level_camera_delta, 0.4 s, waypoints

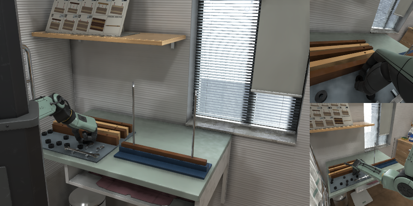R -300 574 1215, -12 93 34, 94 0 35, 9, tips 19 35 149, 21 75 150, 8 52 89, -14 48 80. Base. Camera 1342, 0 31 95, 100 -1 0

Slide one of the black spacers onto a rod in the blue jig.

R500499500500500500491t501508498i502492498m500499496r500500495 B500500500
